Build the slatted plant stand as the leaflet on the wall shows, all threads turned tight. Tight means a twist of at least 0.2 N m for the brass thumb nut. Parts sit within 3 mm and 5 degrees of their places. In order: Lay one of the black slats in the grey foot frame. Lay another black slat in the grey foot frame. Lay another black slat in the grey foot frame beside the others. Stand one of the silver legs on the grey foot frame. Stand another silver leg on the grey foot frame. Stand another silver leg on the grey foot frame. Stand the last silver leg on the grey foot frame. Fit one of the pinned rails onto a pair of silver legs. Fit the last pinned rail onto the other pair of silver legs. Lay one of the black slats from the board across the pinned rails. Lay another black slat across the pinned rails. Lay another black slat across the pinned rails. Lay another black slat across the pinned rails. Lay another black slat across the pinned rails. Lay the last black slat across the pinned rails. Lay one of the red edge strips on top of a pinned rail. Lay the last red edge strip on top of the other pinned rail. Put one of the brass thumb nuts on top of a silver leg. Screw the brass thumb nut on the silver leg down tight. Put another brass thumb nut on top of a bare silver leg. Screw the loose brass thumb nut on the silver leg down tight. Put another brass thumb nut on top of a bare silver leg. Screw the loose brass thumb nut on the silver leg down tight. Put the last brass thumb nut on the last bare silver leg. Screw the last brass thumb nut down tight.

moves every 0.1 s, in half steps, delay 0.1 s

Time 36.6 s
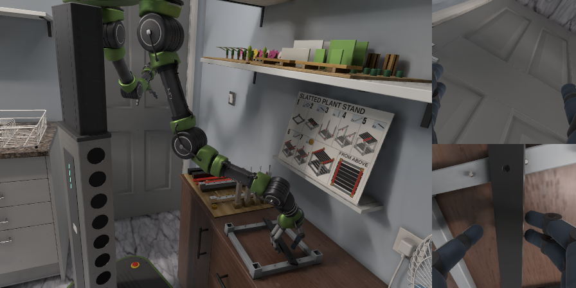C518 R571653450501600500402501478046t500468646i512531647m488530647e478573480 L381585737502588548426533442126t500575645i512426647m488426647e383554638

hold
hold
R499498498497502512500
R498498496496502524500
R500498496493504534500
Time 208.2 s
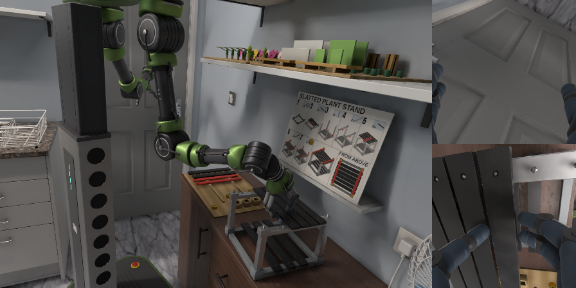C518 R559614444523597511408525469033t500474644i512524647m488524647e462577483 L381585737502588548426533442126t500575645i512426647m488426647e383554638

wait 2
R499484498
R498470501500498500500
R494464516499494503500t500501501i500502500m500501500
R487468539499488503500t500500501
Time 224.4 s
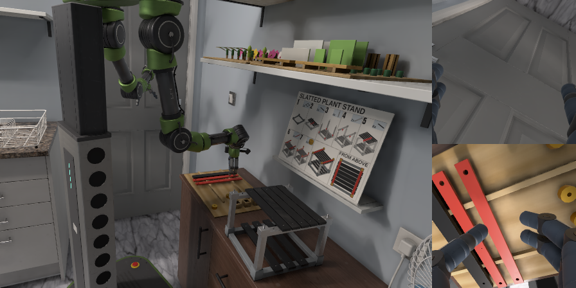C518 R528640578499600504515504401036t500473646i512526647m488526646e463577504 L381585737502588548426533442126t500575645i512426647m488426647e383554638

R462536614497464497500
R465532602497470499500
R470526579497476499500
R480520549500486500500
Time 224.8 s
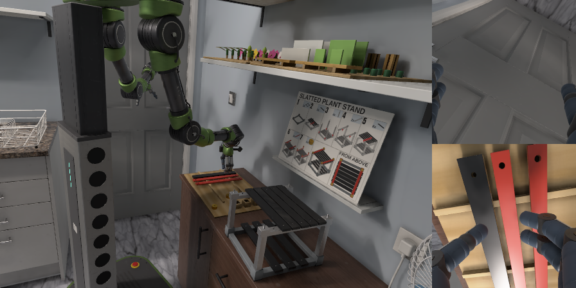C518 R522646598499600500534500406036t500473646i512526647m488526646e471573517 L381585737502588548426533442126t500575645i512426647m488426647e383554638

R490516522502492499500
R497510503
hold
R500500496500500500500
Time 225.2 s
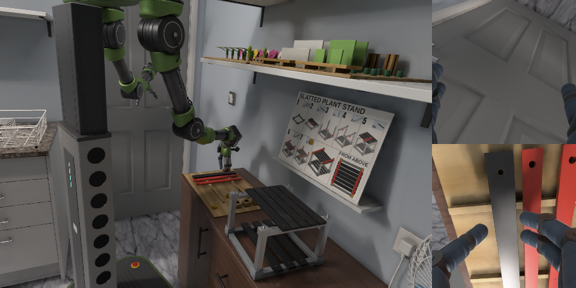C518 R520649603500600500539500408036t500473646i512526647m488526646e473570522 L381585737502588548426533442126t500575645i512426647m488426647e383554638

hold
hold
R498498496513500505500
R497496493525500511500
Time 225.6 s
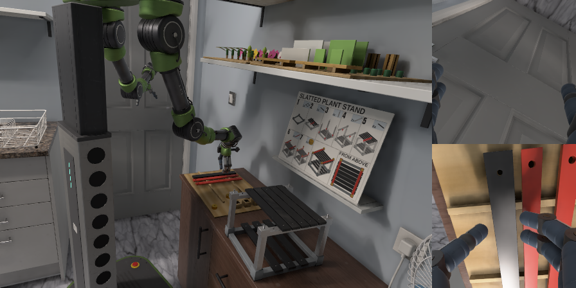C518 R520649603500600500539500408036t500473646i512526647m488526646e473570522 L381585737502588548426533442126t500575645i512426647m488426647e383554638

R495496489535500515500
R496496491538500516500
R496500491533500514500
R498504495525502511500
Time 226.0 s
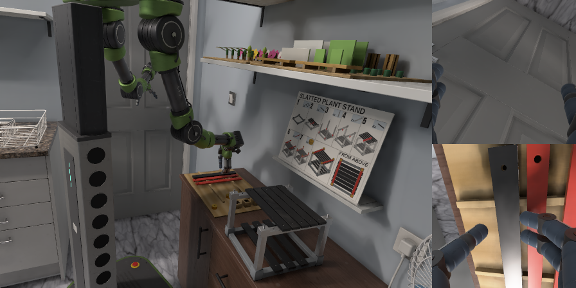C518 R519649602492598519538521410036t500473646i512526647m488526646e472572517 L381585737502588548426533442126t500575645i512426647m488426647e383554638

R498512496
R499516498
R499512498
hold
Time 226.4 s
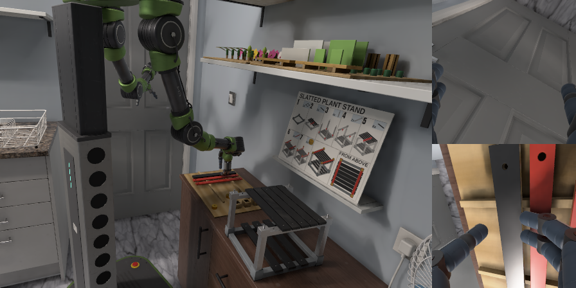C518 R519651602488596527537529412036t500473646i512526647m488526646e472573515 L381585737502588548426533442126t500575645i512426647m488426647e383554638

R498502501
R495502504
R495504509
R495504509i500501500m500501500
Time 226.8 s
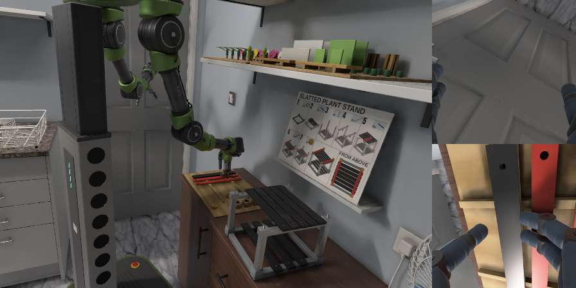C518 R518651603488596527537529412035t500473646i512525646m488526646e473572516 L381585737502588548426533442126t500575645i512426647m488426647e383554638

R496502506
hold
R499488498
R502480495
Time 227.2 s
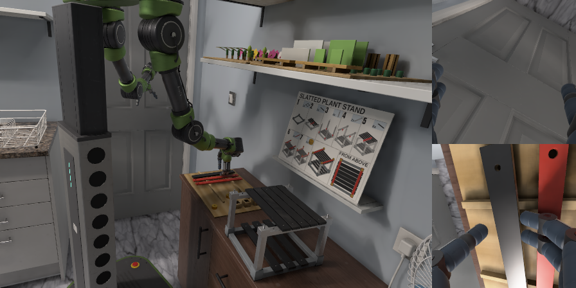C518 R518652604488596527537529412036t500473646i512526646m488526646e473572517 L381585737502588548426533442126t500575645i512426647m488426647e383554638

R503478497491498495500
R502486499481500491500
R500492504470500487500
R501496506467500486500
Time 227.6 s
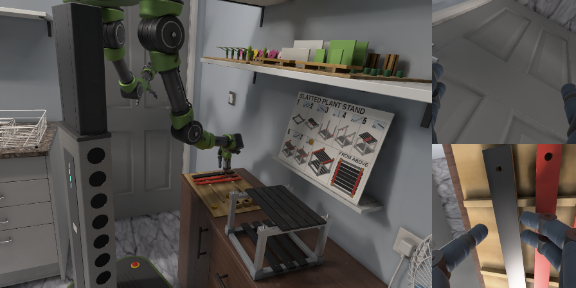C518 R518649604492598518538520410036t500473646i512526646m488526646e472572518 L381585737502588548426533442126t500575645i512426647m488426647e383554638

R502496505469500485500
R502496504473500488500
R503496501481500491500
R502496499
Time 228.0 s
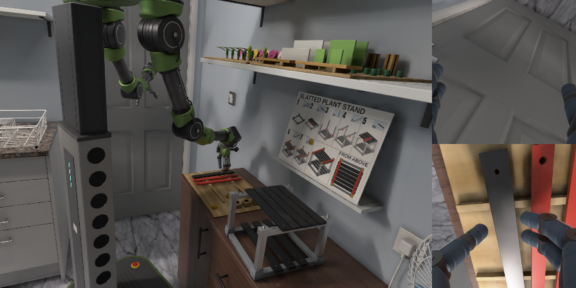C518 R519649605499600503539503408036t500473646i512526646m488526646e473571522 L381585737502588548426533442126t500575645i512426647m488426647e383554638

hold
hold
hold
R494510496500492500500
R489522496501488502500
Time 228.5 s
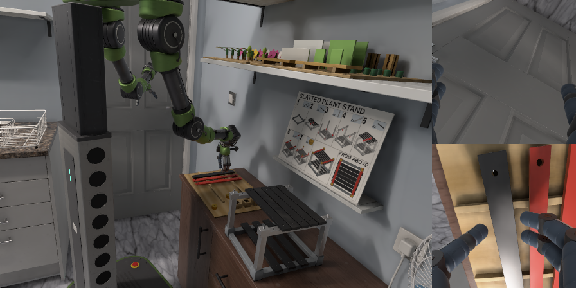C518 R519649605500600500539500408036t500473646i512526646m488526646e473570523 L381585737502588548426533442126t500575645i512426647m488426647e383554638

R489530496501488502500
R495528498
R498520496
hold
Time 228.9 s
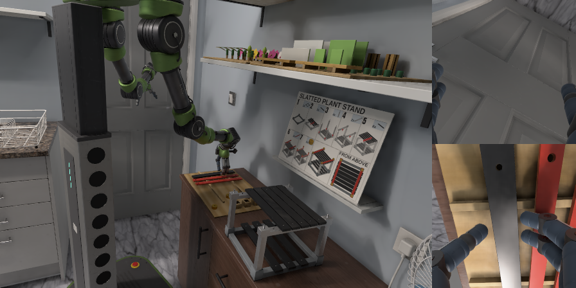C518 R517654605499600500544500410036t500473646i512526646m488526646e474569525 L381585737502588548426533442126t500575645i512426647m488426647e383554638

hold
hold
Rt500505500i500496500m500496500
Ri500495500
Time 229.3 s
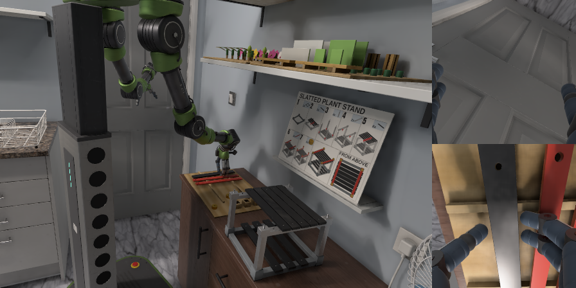C518 R517655604499600500545500410036t500473646i512526646m488526646e474569525 L381585737502588548426533442126t500575645i512426647m488426647e383554638

Rt500505500m500495500
Rt500505500i500495500m500496500
Rt500501500i500500501m500495500
Rt500504498i500498499m500498499
Rt500509497i500494498m500494498
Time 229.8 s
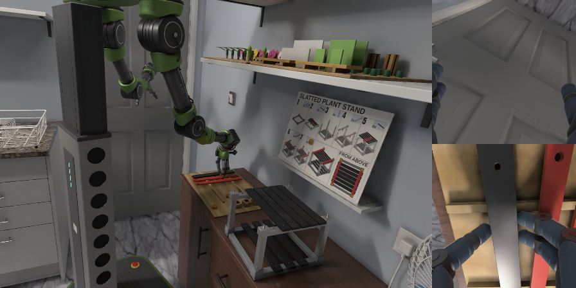C518 R517655604499600500545500410027t500478646i512522647m488522647e474569525 L381585737502588548426533442126t500575645i512426647m488426647e383554638

Rt500515494i500489496m500491496
Rm500490497
Ri500489496m500489497
hold
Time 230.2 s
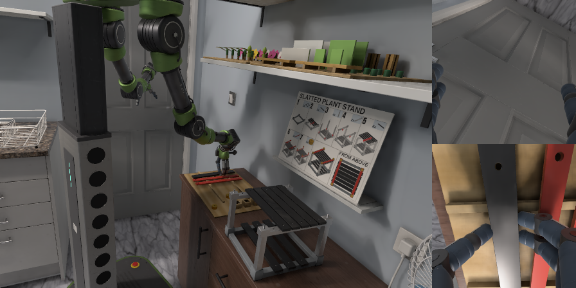C518 R517655604499600500545500410025t500480645i512522646m488522646e474569525 L381585737502588548426533442126t500575645i512426647m488426647e383554638

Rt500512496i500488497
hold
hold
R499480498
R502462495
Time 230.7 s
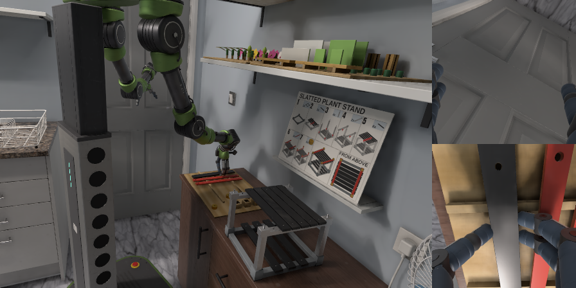C518 R517655604499600500545500410025t500480645i512522647m488522646e474569525 L381585737502588548426533442126t500575645i512426647m488426647e383554638

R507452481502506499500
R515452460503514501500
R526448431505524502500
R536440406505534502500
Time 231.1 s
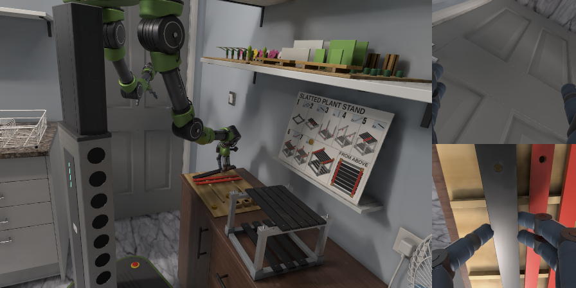C518 R518648602500600501542501409025t500480645i512522647m488522646e472571521 L381585737502588548426533442126t500575645i512426647m488426647e383554638

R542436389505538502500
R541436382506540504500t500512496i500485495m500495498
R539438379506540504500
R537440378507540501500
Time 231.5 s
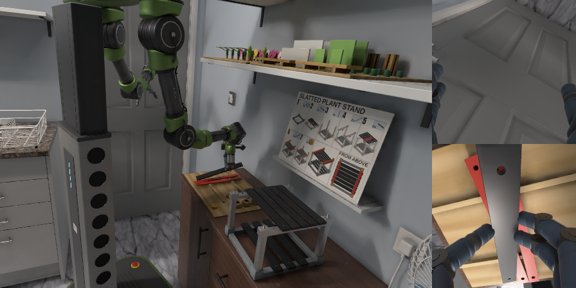C518 R525638585499600505522505403022t500481644i512523647m488518646e465576508 L381585737502588548426533442126t500575645i512426647m488426647e383554638

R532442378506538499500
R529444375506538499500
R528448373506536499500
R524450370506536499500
